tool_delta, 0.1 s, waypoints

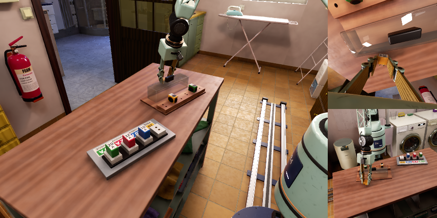R 22 481 1049, -15 94 32, -91 -1 -41, 39. Base. Camera 1365, 2 56 83, 100 -3 0

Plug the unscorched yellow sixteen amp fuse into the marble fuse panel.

R493505498510500524495 B500499500
